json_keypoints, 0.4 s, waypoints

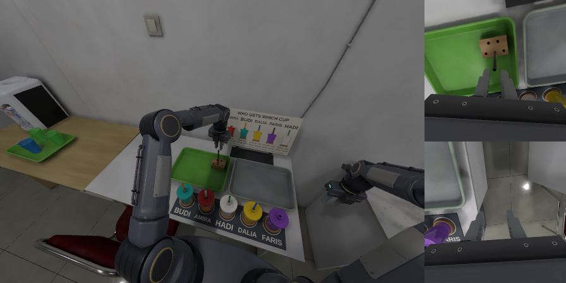R 447 -408 163, 0 0 -100, 0 -100 0, 39. L 594 135 208, 0 0 -100, -26 -96 0, 19. Base. Camera 53 21 789, 69 19 -70, 27 -96 0
{"right": {"points": [447.6, -408.0, 282.5, 447.1, -378.5, 162.6, 447.0, -437.3, 162.5]}, "left": {"points": [594.8, 135.0, 327.9, 589.4, 116.5, 207.9, 599.6, 153.6, 207.8]}, "base": [0.0, 0.0, 0.000]}

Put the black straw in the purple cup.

{"right": {"points": [447.5, -408.1, 282.5, 447.1, -378.6, 162.5, 447.0, -437.4, 162.5]}, "left": {"points": [593.9, 135.8, 289.5, 588.6, 117.2, 169.5, 598.7, 154.4, 169.5]}, "base": [-0.1, 0.0, 0.000]}
